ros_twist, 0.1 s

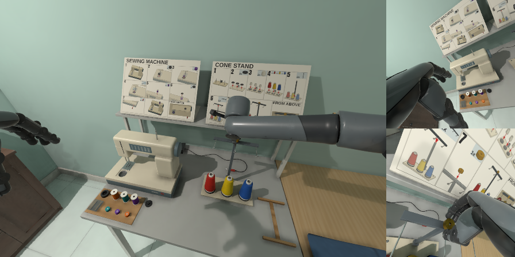R 660 -225 318, 1 -1 -100, 79 -61 1, 24, tips 14 26 124, 25 66 125, 6 67 125, -14 43 57. L 359 299 518, 6 -4 -100, -100 -7 -5, 96, tips 17 13 122, 29 -106 123, 6 -107 125, -18 -107 121. Base. Head -3 34. Camera 139 -5 728, 83 -4 -56, -5 -100 0

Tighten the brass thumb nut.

right_twist: {linear: {x: 0.000, y: 0.000, z: 0.000}, angular: {x: 0.00, y: 0.00, z: 0.00}}
right_gripper: {position: 0.032}
right_thumb: {thumb_x: 0.007, thumb_y: -0.030, thumb_z: 0.000}
right_index: {index_x: 0.006, index_y: 0.031, index_z: 0.000}
right_middle: {middle_x: 0.000, middle_y: 0.030, middle_z: 0.000}
right_ring: {ring_x: 0.000, ring_y: -0.010, ring_z: 0.020}
left_twist: {linear: {x: 0.000, y: 0.000, z: 0.000}, angular: {x: 0.00, y: 0.00, z: 0.00}}
left_gripper: {position: 0.096}
left_thumb: {thumb_x: 0.000, thumb_y: 0.000, thumb_z: 0.000}
left_index: {index_x: 0.000, index_y: 0.000, index_z: 0.000}
left_middle: {middle_x: 0.000, middle_y: 0.000, middle_z: 0.000}
left_ring: {ring_x: 0.000, ring_y: 0.000, ring_z: 0.000}
cmd_vel: {linear: {x: 0.000, y: 0.000}, angular: {z: 0.00}}
head: {pan: 0.00, tilt: 0.00}
